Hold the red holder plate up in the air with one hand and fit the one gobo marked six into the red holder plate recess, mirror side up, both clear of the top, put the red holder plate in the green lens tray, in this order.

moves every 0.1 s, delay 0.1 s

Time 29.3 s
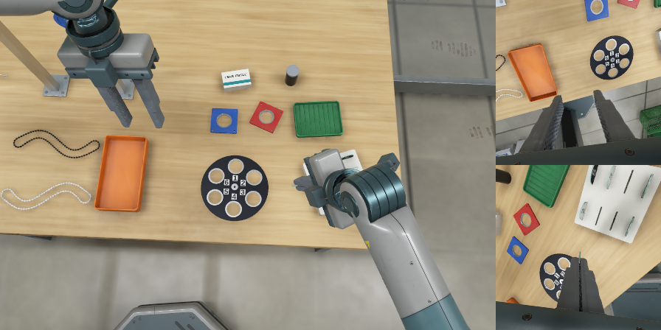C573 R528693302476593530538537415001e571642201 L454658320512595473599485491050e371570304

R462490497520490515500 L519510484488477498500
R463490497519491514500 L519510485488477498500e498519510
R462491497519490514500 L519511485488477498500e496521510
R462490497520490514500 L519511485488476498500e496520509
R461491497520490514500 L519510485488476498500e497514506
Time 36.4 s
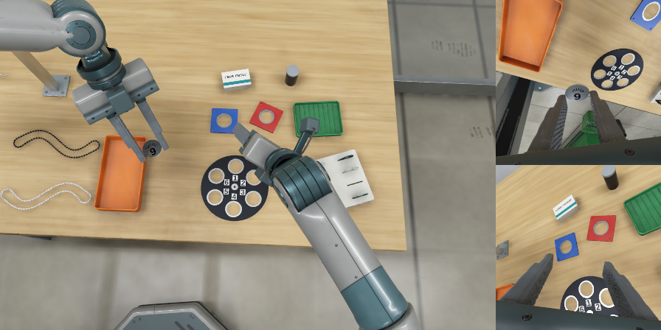C573 R505694328478579557581548467080e559652212 L455677313525587458586500551037e366584310

R511511532496505475500
R511511532496505475500
R511512532496505475500
R511517531497504476500
R510524528497504478500
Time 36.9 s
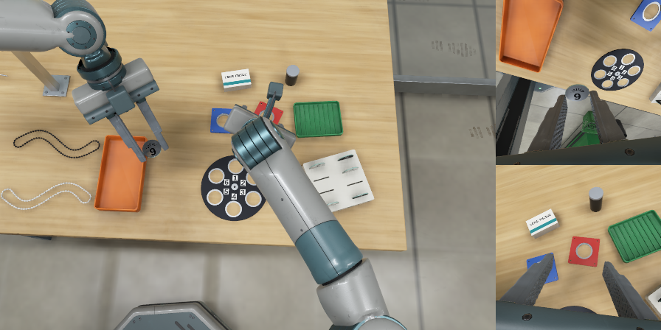C573 R509699342509584553590516459080e542642227 L455677313525587458586500551037e366584310

R507528519498503485500
R504528509499502491500
R502520502
hold
R500504498
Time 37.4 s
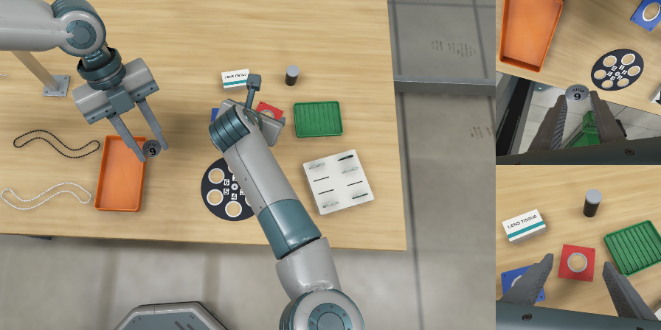C573 R512709348525583550590500456080e526643235 L455677313525587458586500551037e366584310

hold
hold
hold
R500509499
R500519499
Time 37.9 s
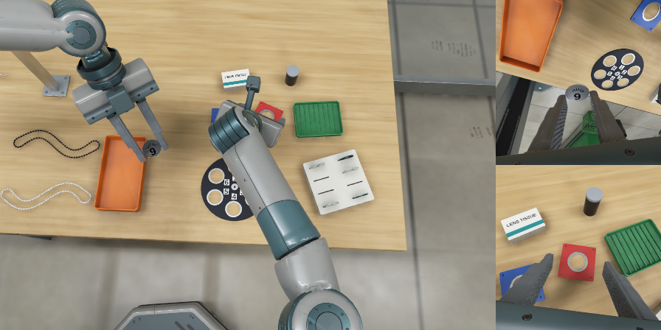C573 R511710348525583550590500456080e525644235 L455677313525587458586500551037e366584310

R500525499
R501523499
R500514498
R500507498
hold
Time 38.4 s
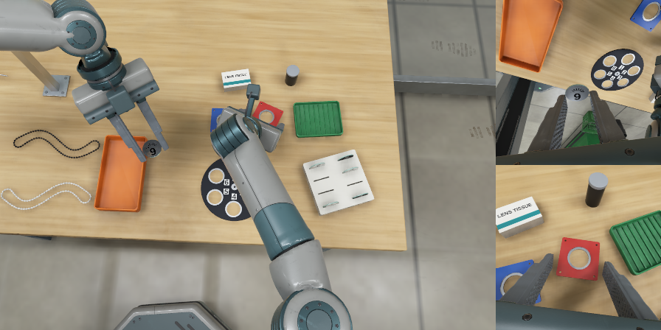C573 R511718348525583550590500456080e523648235 L455677313525587458586500551037e366584310

hold
hold
R501501498500500500497
hold
R501501498500500500497
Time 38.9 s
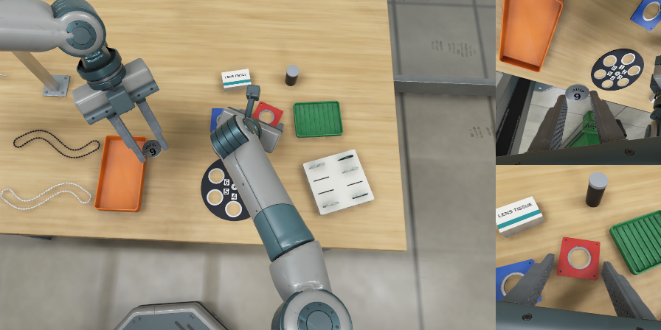C573 R512718348525583551590500456077e523649235 L455677313525587458586500551037e366584310

hold
R500501499500500500497
hold
R500501499500500500497
hold
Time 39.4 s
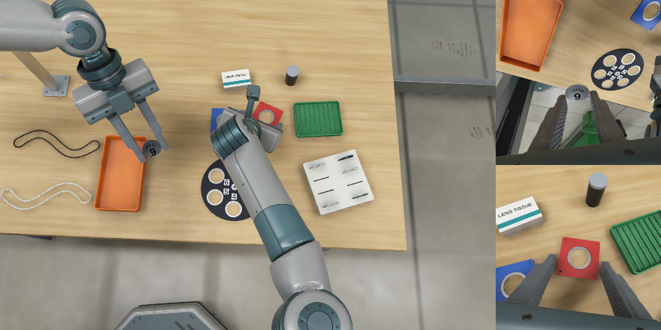C573 R512718348525583551590500456072e523649235 L455677313525587458586500551037e366584310

R500501499500500500497
hold
R501501498500500500497
hold
R501501498499500500497
hold
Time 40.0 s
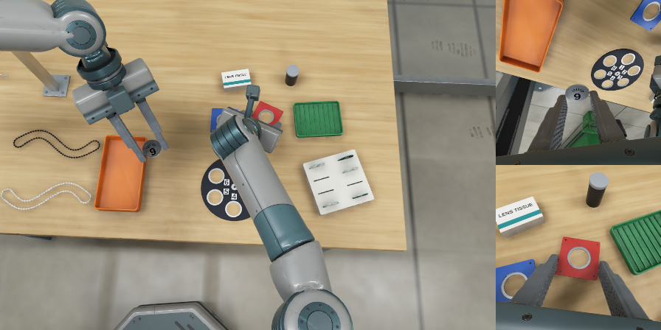C573 R511718349525583551590500456065e523649235 L455677313525587458586500551037e366584310

hold
R501501498500500500500
hold
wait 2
R501492498e497501501
R501482498
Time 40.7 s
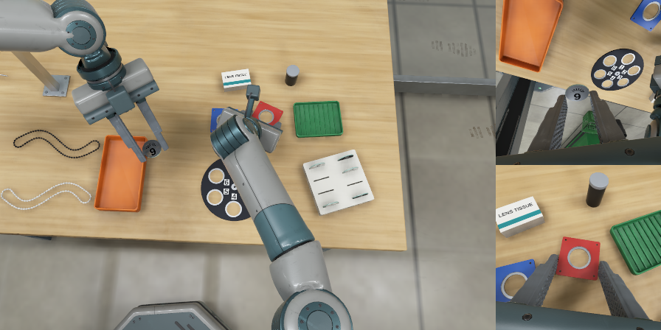C573 R511718349524583551590500456065e523649235 L455677313525587458586500551037e366584310

R499465496500499500500
R496451492500497500500
R489445482500491500500
R482449473500486500500
R477461464500481500500
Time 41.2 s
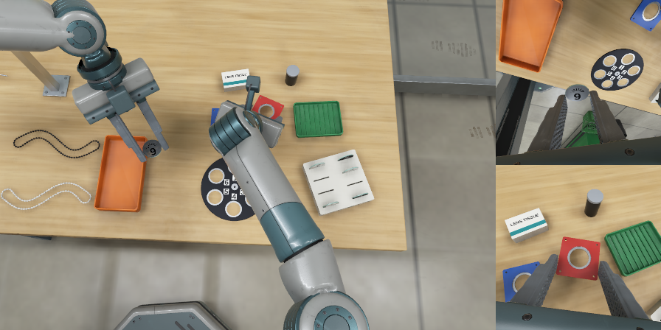C573 R510706347523583551591500459065e529643234 L455677313525587458586500551037e366584310

R474473459500478500500
R472482456500476500500e539497478
R470486455499475501500e535500478
R470488455499475501500
R470488455499475501500 L501499498
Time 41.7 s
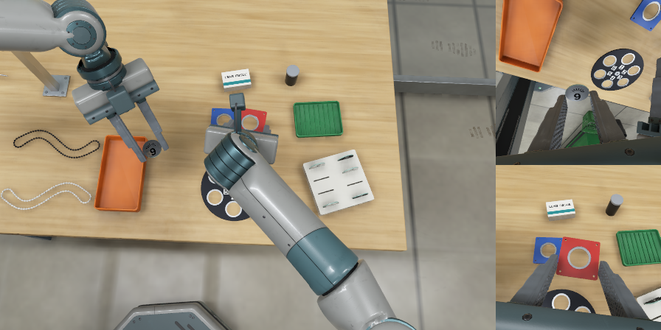C573 R501695332508583556599500487065e546638225 L455677313525587458586500551037e366584310

R470489455500475500500 L509499497
R470489455500475500500 L519499495
R470489455499475500500 L532499493
R471489456499476501500 L542501489
R471489456499476501500 L541504484
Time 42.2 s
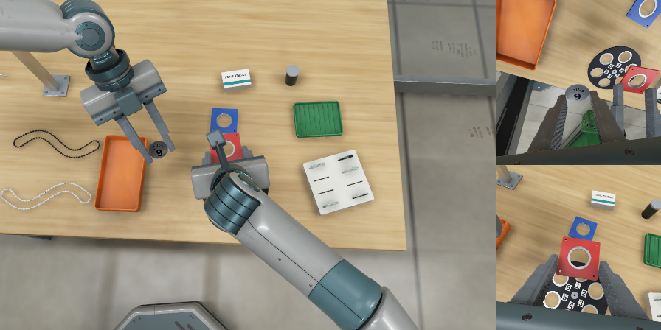C573 R489690315489583555598499520065e556636217 L460677312525587458586500551037e370583311

R472489458500477501500 L536507480
R475490464500480500500 L525508478
R481492472500485500500 L517508480
R488495483499490500500 L510505485
R494498491
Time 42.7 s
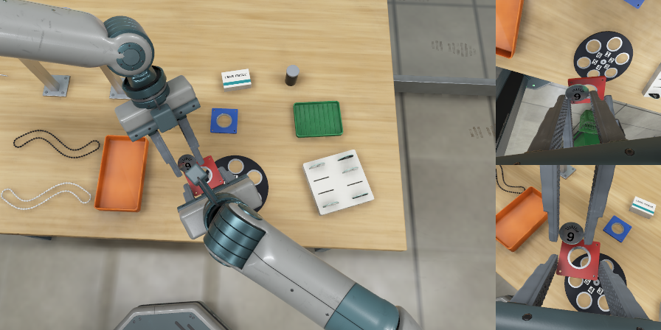C573 R479686300474583550588500547065e562634213 L473680305524587458586500551037e383581313

hold
hold
hold
L503502494501500500500
L506505490
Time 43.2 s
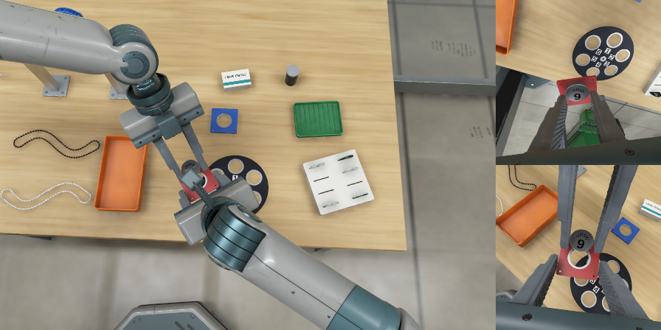C573 R477686298471583548586500551065e562633212 L474681304525587458586500551037e384581313

L508508486501501500500e511507504
L508509485e508512506
L506509488501501500500e506514506
L503507493
hold
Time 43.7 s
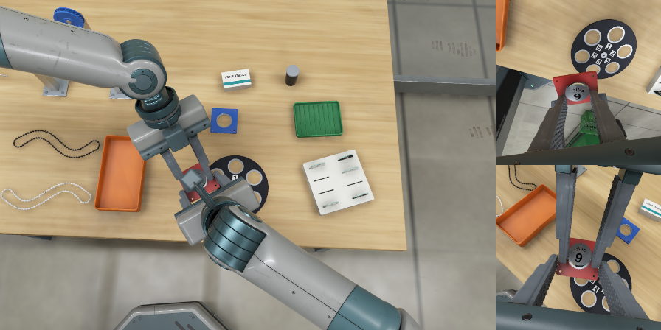C573 R477686298471583548586500551065e562633212 L477684299524588459587499550037e387583314

R500498498
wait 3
L500499498
L500500497
hold
hold
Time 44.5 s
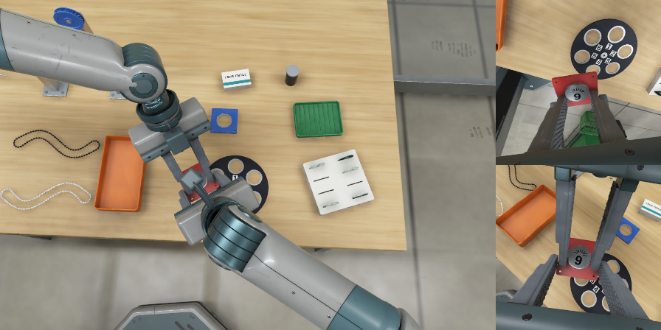C573 R477686298471583548586500551065e562633212 L477685299524588459587499550037e387584314

hold
hold
hold
L500499499500500500504
hold
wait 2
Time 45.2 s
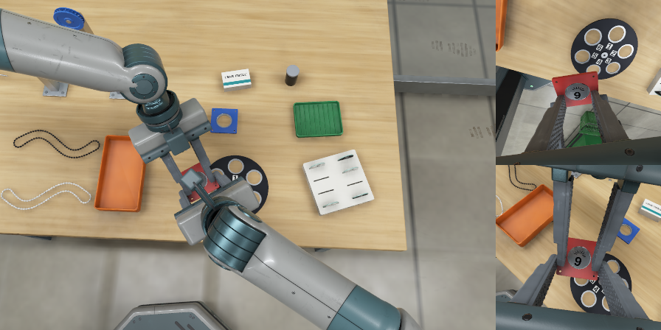C573 R477686298471583548586500551065e562633212 L477685299524588459587499550041e387584314

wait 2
L498492502
L494485508
L488478515
R501499500501501500500 L481475522
R509501505501503500500 L474475527500499500500
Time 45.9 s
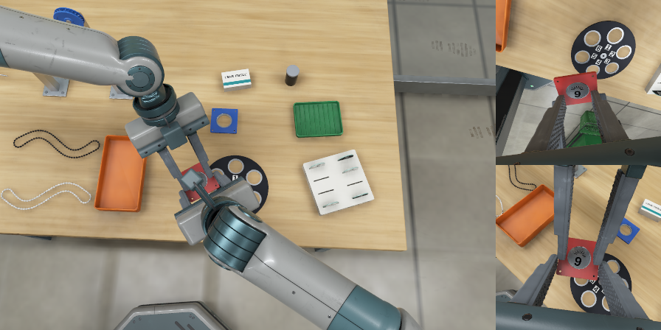C573 R477686298471583548586500551065e562633212 L476682301524588459587499550041e385583314

R519503512501505500500 L470478530499499500500
R535506523500508500500 L472482527
R547508531500511500500 L478487520
R555510537500514500500 L487492512
R558511538501515500500 L494495505500500501500
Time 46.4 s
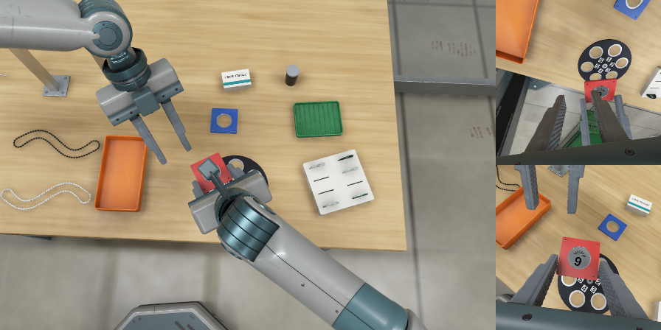C573 R486688305475583550589500545065e563634211 L465674312525587459586499551041e374584312

R559510539501515500500
R559510539501515500500
R559510540501515500500
R558510540501515500500
R558510541502515499500
